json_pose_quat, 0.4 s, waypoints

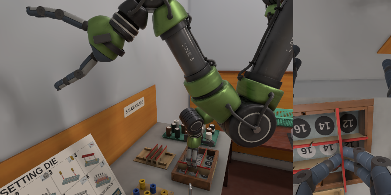R 370 0 69, 0 13 -99, 2 99 13, 0, tips 0 -7 145, 12 7 146, -12 7 146. L 559 469 601, 88 46 -13, -11 -6 -99, 126, tips 0 75 145, 12 -74 147, -12 -74 147. Base. Camera 201 748 604, 44 -86 -28, -90 -44 -6
{"right": {"position": [0.370, 0.000, 0.069], "rotation": [0.001, 0.009, 0.998, 0.064], "gripper": 0.000, "thumb": [0.000, -0.007, 0.145], "index": [0.012, 0.007, 0.146], "middle": [-0.012, 0.007, 0.146]}, "left": {"position": [0.559, 0.469, 0.601], "rotation": [0.565, -0.643, 0.388, -0.342], "gripper": 0.126, "thumb": [0.000, 0.075, 0.145], "index": [0.012, -0.074, 0.147], "middle": [-0.012, -0.074, 0.147]}, "base": [0.000, 0.000, 0.000]}

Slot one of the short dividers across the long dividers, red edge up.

{"right": {"position": [0.372, -0.001, 0.065], "thumb": [0.000, 0.006, 0.138], "index": [0.012, -0.004, 0.141], "middle": [-0.012, -0.004, 0.141]}, "left": {"position": [0.559, 0.469, 0.600]}}
